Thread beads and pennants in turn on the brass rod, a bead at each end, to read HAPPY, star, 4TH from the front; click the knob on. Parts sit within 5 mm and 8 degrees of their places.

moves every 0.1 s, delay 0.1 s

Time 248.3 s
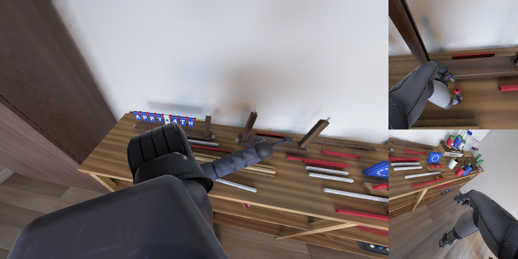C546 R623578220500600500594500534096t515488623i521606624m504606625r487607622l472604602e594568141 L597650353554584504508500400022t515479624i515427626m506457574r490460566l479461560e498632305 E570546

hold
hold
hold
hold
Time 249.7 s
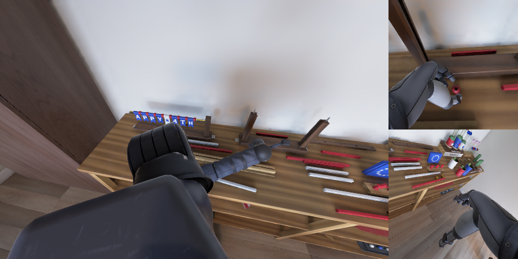C546 R623578220500600500594500534096t515488623i521606624m504606625r487607622l472604602e594568141 L597654354554584504508500400022t515479624i515427626m506457574r490460566l479461560e497632305 E570546

L500509501500500499500
L500505500
L500502500
hold
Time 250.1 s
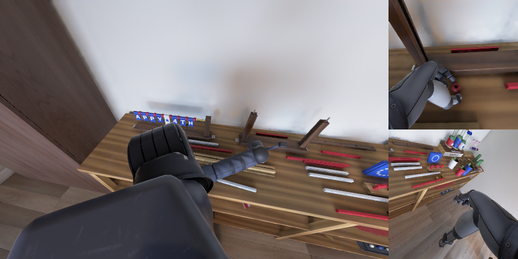C546 R623578220500600500594500534096t515488623i521606624m504606625r487607622l472604602e595568141 L597659355555584504508500400022t515479624i515427626m506457574r490460566l479461560e496633305 E570546

hold
L500500500t500496500i500506500
L500499499
hold
L500499500t500497501i500506500
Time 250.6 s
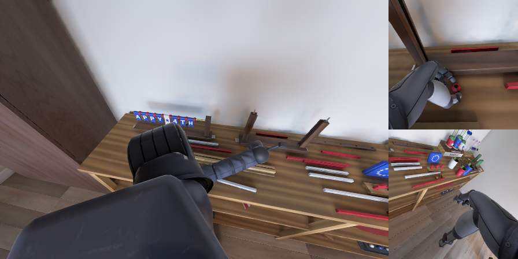C546 R623578220500600500594500534096t515488623i521606624m504606625r487607622l472604602e594568141 L597658355554584504508500400016t516475624i515432626m506457574r490460566l479461560e496633304 E570546

Lt500497501i500506500
Lt499496500i500506500
Lt499494500i500506500
Lt500498499i500502499
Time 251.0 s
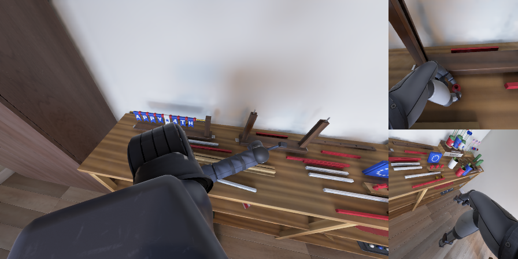C546 R623578220500600500594500534096t515488623i521606624m504606625r487607622l472604602e594568141 L597658355554584504508500400010t515472625i515438626m506457574r490460566l479461560e496633304 E570546

Lt501492498i501508497m500500499r500500499l500500499
Lt502486496i503514495m500500497r500500497l500500497
Lt502481494i503517494
Lm500500497r500500497l501500497
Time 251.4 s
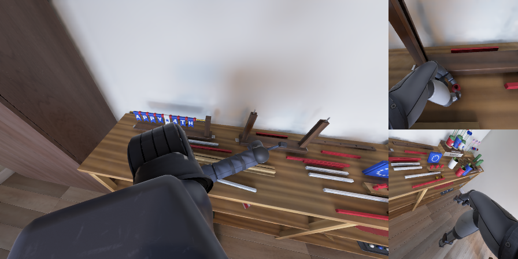C546 R623578220500600500594500534096t515488623i521606624m504606625r487607622l472604602e594568141 L597658355555584504508500400009t515471624i516439625m506456572r490460563l479461557e496633304 E570546

Li502517494m500500497r500500497l501499498
Lt502483495m500500497l501499498
L499499500m500500497r500500497l500500498
L497494500500500501500m500500497r500500497l500500498
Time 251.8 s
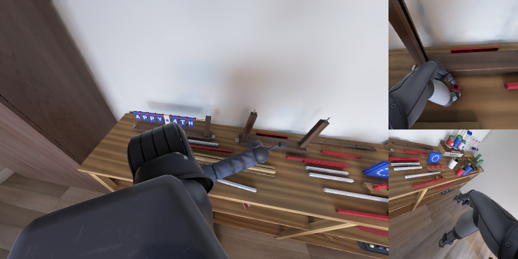C546 R623578220500600500594500534096t515488623i521606624m504606625r487607622l472604602e594568141 L597658355555584504508500400008t515471624i516439625m506456568r491460561l479460555e496633304 E570546

L494489501
L487483502501500502500m500500497r499499498l500499498e492499507
L479479503501501504500
L471475504501502506500m500500497r500499498l500499498
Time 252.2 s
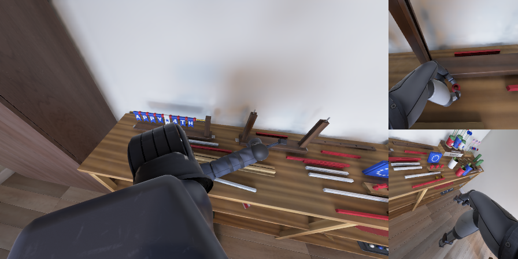C546 R623578220500600500594500534096t515488623i521606624m504606625r487607622l472604602e594568141 L592652355552585505508501400008t515471624i516439625m506456566r490460558l479459553e494632306 E570546

L464472506501502507500
L456472508501502509500
L449473510502502510500m500499499r499498499e470493519
L445475511502502511500e466491520
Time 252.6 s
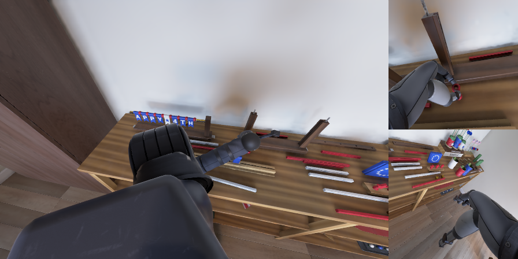C546 R623578220500600500594500534096t515488623i521606624m504606625r487607622l472604602e594568141 L572639359540591506504504400008t515471624i516439625m506456563r490459556l478459551e481631313 E570546

L442478513502502512500e465489518
L441480514501502513500e463487516
L442482515501502513500e462484515
L442484517502502513500
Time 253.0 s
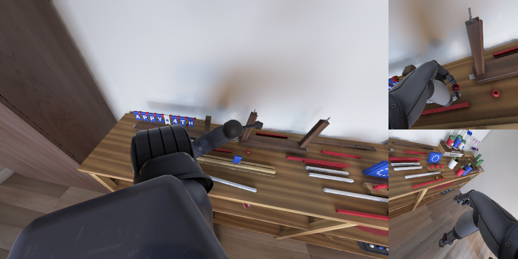C546 R623578220500600500594500534096t515488623i521606624m504606625r487607622l472604602e595568141 L545630365523597507500507400009t515471624i516439625m506455563r490458556l478459551e465625320 E570546

L441486518502501514500
L441487519501501514500
L442488520501501514500
L442488520501501514500
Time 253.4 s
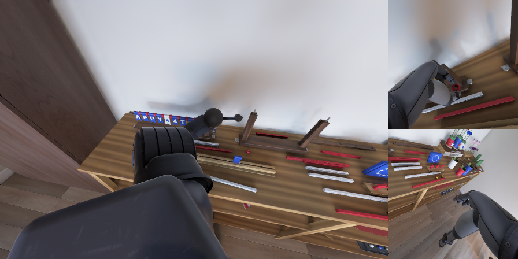C546 R623578220500600500594500534096t515488623i521606624m504606625r487607622l472604602e595568141 L522625372506599509496509400009t515471624i516439625m507455563r490458556l478459551e452619322 E570546

L442489520501501514500e466480497
L442490520501500515500e468479496
L442490521501500515500
L442490520500500515500
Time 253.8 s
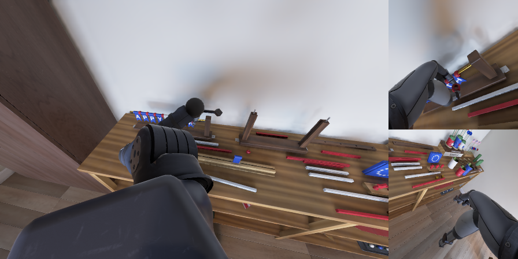C546 R624578220500600500594500534096t515488623i521606624m504606625r487607622l472604602e595568141 L492620383481598510493509401009t515471624i516439625m506455563r490458556l478459551e434609319 E570546

L442490519500500515500
L442491519501500515500e476481488
L441493518501500515500e476480487
L441494517500500515500e483487486
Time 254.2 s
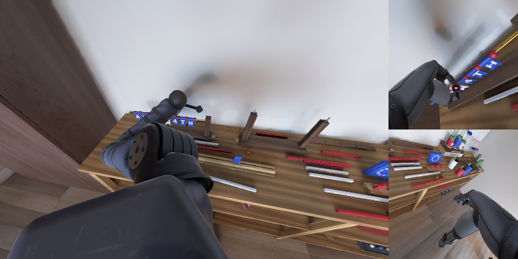C546 R623578220500600500594500534096t515488623i521606624m504606625r487607622l472604602e594568141 L468616390462592511491508401009t515471624i516439625m506455563r490458556l478459551e426603316 E570546

L441494517500500515500e491497484
L440497518500501514500e497506483
L440500517500501514500e498506484
L440502517501501514500e500507486
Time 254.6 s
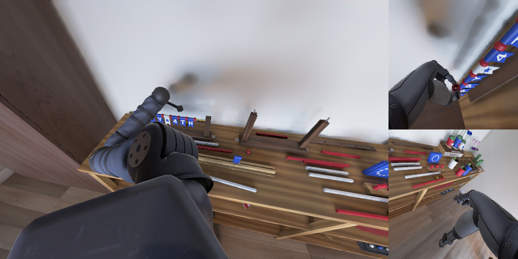C546 R623578220500600500594500534096t515488623i521606624m504606625r487607622l472604602e594568141 L437614399441580510489505401009t515471624i516439625m506455563r490458556l478459551e421601307 E570546

L440504517501501513500e496501488
L441508517500502513500e499504491
L442511516500502513500e501504493
L448516516501502511500
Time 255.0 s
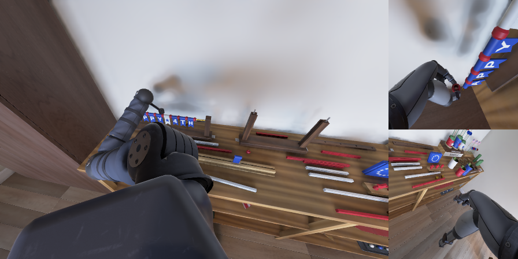C546 R623578220500600500594500534096t515488623i521606624m504606625r487607622l472604602e595568141 L414615406429569512486502401009t515471624i516439625m506455563r490458556l478459551e420602304 E570546

L455518515501503510500
L463519513501502509500
L472518511501502507500
L482517509501502505500
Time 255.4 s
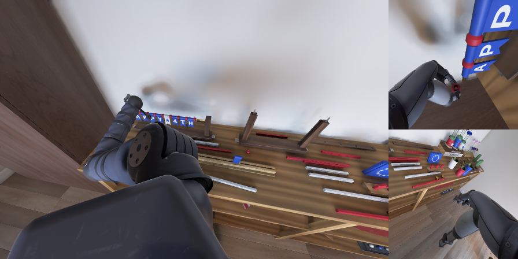C546 R624578220500600500594500534096t515488623i521606624m504606625r487607622l472604602e595568141 L393624413419557514483500401009t515471624i516439625m506455563r490458556l478459551e420601304 E570546

L489514507501501503500t503483495
L496509504
hold
hold
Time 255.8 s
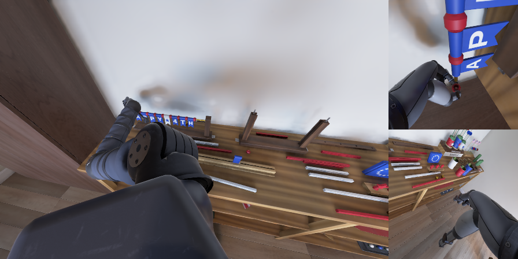C546 R623578220500600500594500534096t515488623i521606624m504606625r487607622l472604602e595568141 L389628415418555515482501402009t516471624i516439625m507455563r490458556l478459551e420602304 E570546

hold
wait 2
L500500499
hold
hold
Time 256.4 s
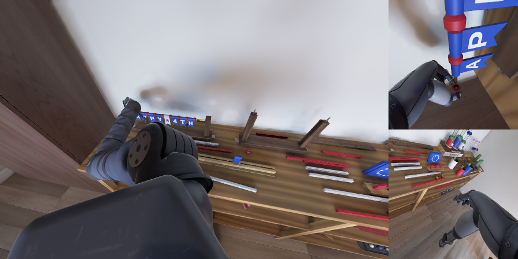C546 R623578220500600500594500534096t515488623i521606624m504606625r487607622l472604602e595568141 L390628415418555515482501402009t516471624i516439625m506455563r490458556l478459551e420602304 E570546

hold
L509499499499500501500
L517499499499501501500
L517499499
L513499498
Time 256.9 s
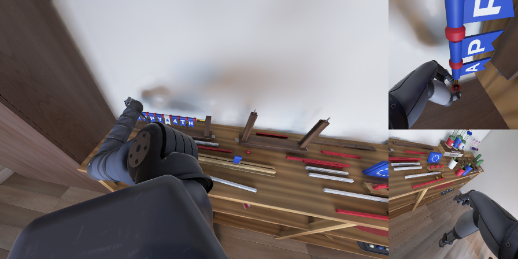C546 R623578220500600500594500534096t515488623i521606624m504606625r487607622l472604602e595568141 L394627414417554516481500402009t516471624i516439625m506455563r490458556l478459551e421603304 E570546

L511500498
L510500498
L514500497
L519500496
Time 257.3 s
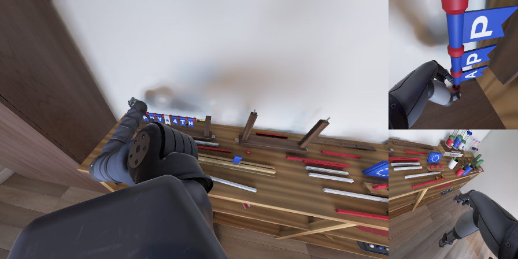C546 R623578220500600500594500534096t515488623i521606624m504606625r487607622l472604602e595568141 L399627414418554516481500402009t517471624i516439625m506455563r490458556l478459551e422604304 E570546

L519500496
L514500497
L507500499
Lt500483495
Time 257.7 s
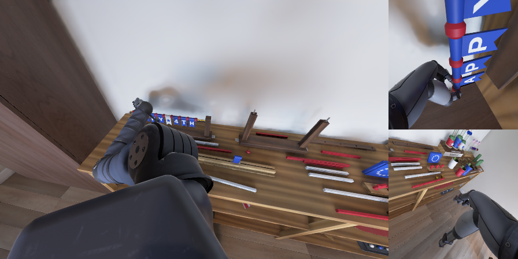C546 R623578220500600500594500534096t515488623i521606624m504606625r487607622l472604602e594568141 L406627412417554516481500402009t517471624i516439625m506455563r490458556l478459551e424607303 E570546

hold
hold
L501499500t501487497i502513496
Lt501496499i501505499
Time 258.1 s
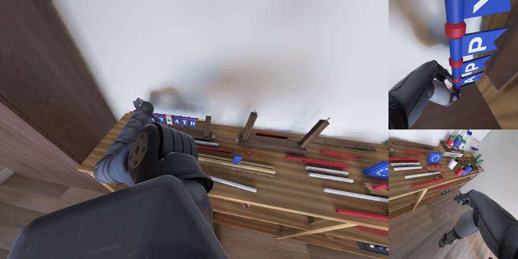C546 R623578220500600500594500534096t515488623i521606624m504606625r487607622l472604602e595568141 L406627412417554516481500402009t516471624i516439625m506455563r490458556l478459551e424607303 E570546

L500498500t500501500i500499500
L501497499t500502500i499498500
L507493497499503501500t500503500i500497500
L514488495497507501500t500504500i500496500
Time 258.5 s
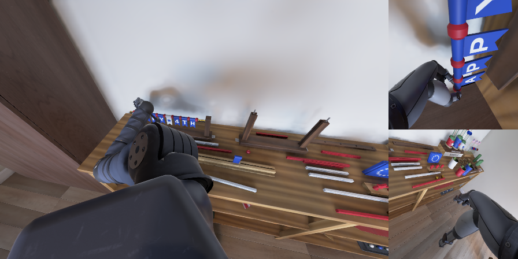C546 R623578220500600500594500534096t515488623i521606624m504606625r487607622l472604602e595568141 L408626412417554517479499402013t516473625i515437626m506455563r490458556l478459551e424606303 E570546

L522486493495511501500t500504500i500493500m500501505r500500503l500500503
L529486491494515501500t499503500m500501504r500501504l500501503e491492492
L537486487492520501500m500500506r500502507l501502506e494496490
L544486484490523502500m500500506r500501504e497500490
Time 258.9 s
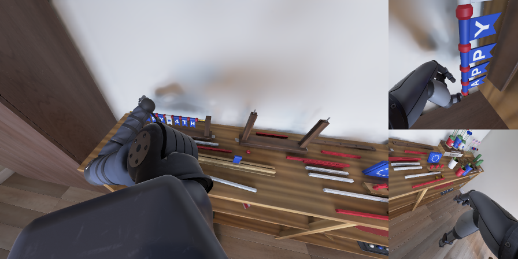C546 R623578220500600500594500534096t515488623i521606624m504606625r487607622l472604602e595568141 L419620409421554528461491408019t516477625i515430626m506456567r490458559l478459554e420603301 E570546

L548488482490525502500m500500506r500500504l500500503e501504492
L551492481489527501500m500501504r500500502l500500502e504507494
L551496479488528501500m500500502r500500502l500500502e501502496
L550499477489528501500m500500502r500500502e500500498
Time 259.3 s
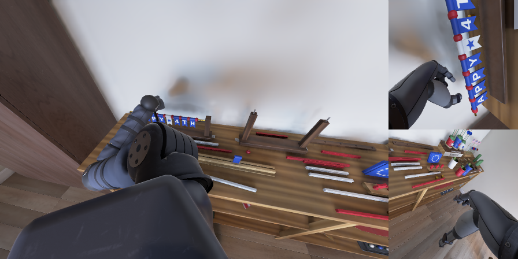C546 R623578220500600500594500534096t515488623i521606624m504606625r487607622l472604602e595568141 L441616401434558548430477433020t515477625i515429626m507457573r490459564l478460558e420605297 E570546

L549502475489528500500r500500502e500501499
L549504474488529500500r500501501e499498503
L549507473488529500500e504503505
L549509472489528500500e504503507
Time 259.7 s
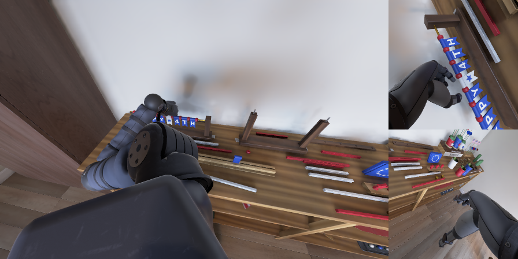C546 R623578220500600500594500534096t515488623i521606624m504606625r487607622l472604602e595568141 L466618389461568563408467479020t515477625i515429626m507456574r490460566l478461559e421605297 E570546

L550511471490528499500e500497510
L550512471490529499500e499495515
L550513472490529499500e502496520
L550514473490529498500
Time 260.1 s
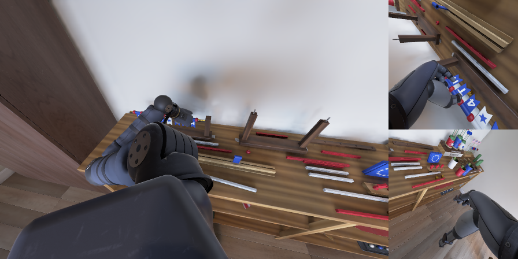C546 R623578220500600500594500534096t515488623i521606624m504606625r487607622l472604602e595568141 L486622377486576564408467519020t515477625i515429626m507456574r490460566l478461559e421604301 E570546

L550513474490529498500
L549512475491529498500
L548510476491529498500
L546509477491529497500
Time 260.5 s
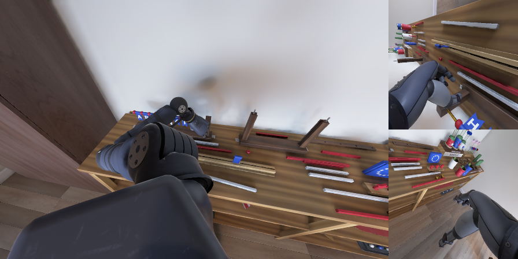C546 R623578220500600500594500534096t515488623i521606624m504606625r487607622l472604602e595568141 L512628363517585550429475566020t515477625i515429626m507456574r490460566l478461559e426602317 E570546

L545507477492529497500
L543504477492529497500
L542502478492530498500
L541502479493530498500
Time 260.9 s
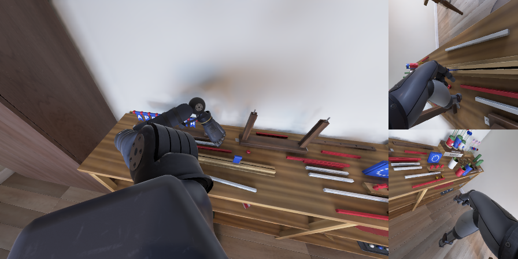C546 R623578220500600500594500534096t515488623i521606624m504606625r487607622l472604602e595568141 L532631352538589527465487593020t515477625i515429626m507456574r490460566l478461559e438599335 E570546

L538502479493528498500
L535501480493526498500e541493531
L530501484494523498500
L525501487496519498500
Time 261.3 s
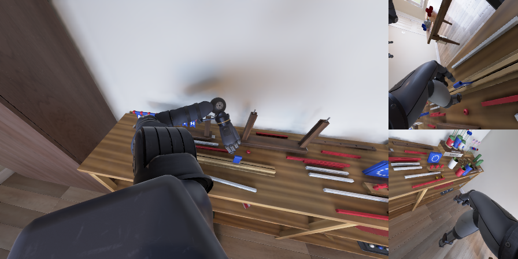C546 R623578220500600500594500534096t515488623i521606624m504606625r487607622l472604602e594568141 L546631343545589504500496600020t515477625i515429626m507456574r490460566l478461559e451595346 E570546

L519501489497515498500
L514501492497511499500
L507501496
L502501498500501500500
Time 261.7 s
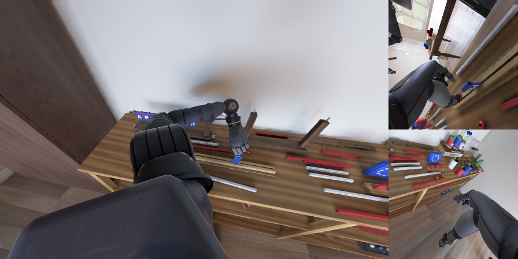C546 R623578220500600500594500534096t515488623i521606624m504606625r487607622l472604602e594568141 L554632338546588490521500598020t515477625i515429626m507456574r490460566l478461559e464596351 E570546

hold
hold
L500506501
L500513501
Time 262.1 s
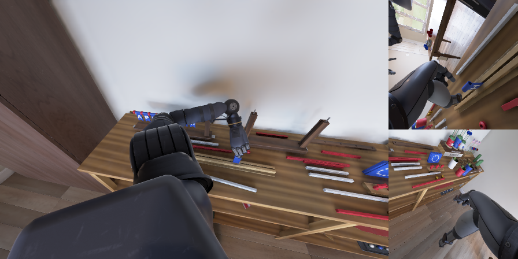C546 R623578220500600500594500534096t515488623i521606624m504606625r487607622l472604602e595568141 L554633338546588490521500598020t515477625i515429626m507456574r490460566l478461559e465597351 E570546

L499516500
L499516500
L499514500
L499510500
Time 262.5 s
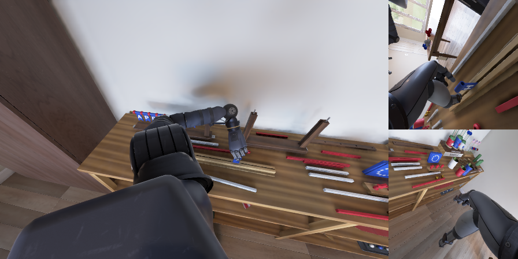C546 R623578220500600500594500534096t515488623i521606624m504606625r487607622l472604602e595568141 L554640338546588490521500598020t515477625i515429626m507456574r490460566l478461559e465599349 E570546

L500505500
hold
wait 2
Lt500494500i500506500
hold
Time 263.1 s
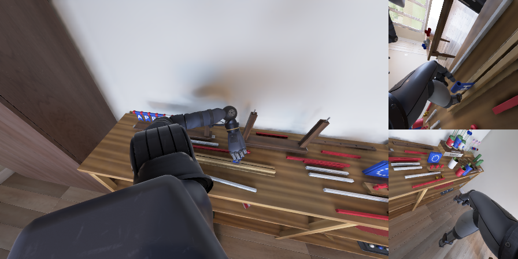C546 R623578220500600500594500534096t515488623i521606624m504606625r487607622l472604602e595568141 L554641338546588490521500598020t515477625i515430626m507456574r490460566l478461559e465600349 E570546

Li500506500
Lt500495500i500506500
Lt499496500i500506500
Lt500496500i501506500
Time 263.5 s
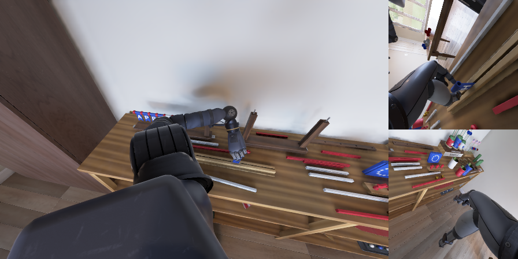C546 R623578220500600500594500534096t515488623i521606624m504606625r487607622l472604602e595568141 L554641338546588490521500598010t515471625i515436626m507456574r490460566l478461559e465600349 E570546

Lt500495500i501507500
Lt500497499i500504499
Lt501493498i501507497m500500498r500500498l501500499
Li501507497m500500497r500500497l501500497
